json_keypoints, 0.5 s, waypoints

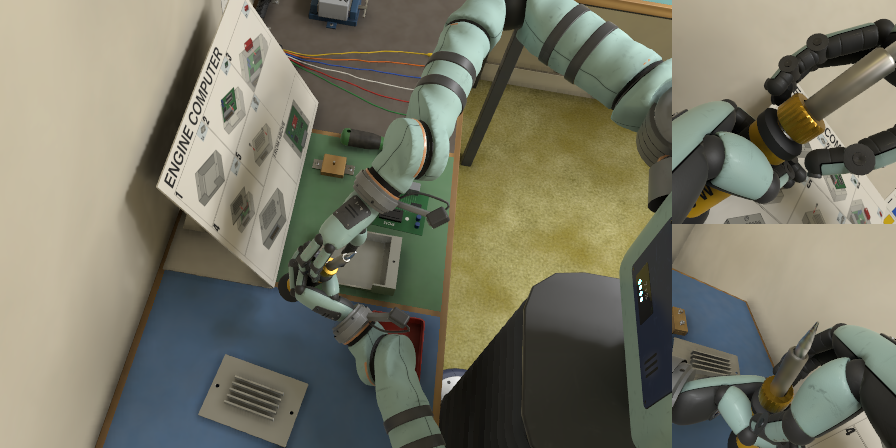R 485 -47 990, 15 23 -96, 68 68 27, 37, tips 13 15 104, 18 64 106, 3 64 105. L 520 -88 962, 31 -91 26, -92 -36 -17, 0, tips 12 -43 99, 17 -32 100, 4 -37 102. Base. Camera 458 321 1736, 3 -51 -86, -98 -17 6
{"right": {"points": [467.3, -74.8, 1105.4, 465.8, -65.9, 982.4, 504.7, -27.5, 997.8], "thumb": [12.8, 14.7, 104.5], "index": [18.0, 64.0, 105.5], "middle": [2.9, 64.1, 105.1]}, "left": {"points": [481.9, 21.6, 931.7, 510.5, -91.7, 960.6, 528.8, -84.4, 964.0], "thumb": [12.0, -42.6, 99.1], "index": [16.7, -31.8, 100.4], "middle": [3.8, -36.6, 102.3]}, "base": [0.0, 0.0, 0.000]}

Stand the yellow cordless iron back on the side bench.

{"right": {"points": [482.7, -50.3, 1111.8, 480.1, -74.5, 990.9, 494.1, -19.7, 992.9], "thumb": [12.8, 14.6, 104.5], "index": [18.0, 64.7, 105.5], "middle": [3.0, 63.5, 105.0]}, "left": {"points": [482.2, 21.8, 932.2, 510.8, -91.6, 960.8, 529.1, -84.4, 964.2], "thumb": [25.8, -68.1, 81.3], "index": [13.7, -10.7, 83.4], "middle": [4.9, -28.0, 96.4]}, "base": [0.1, 0.0, 0.000]}
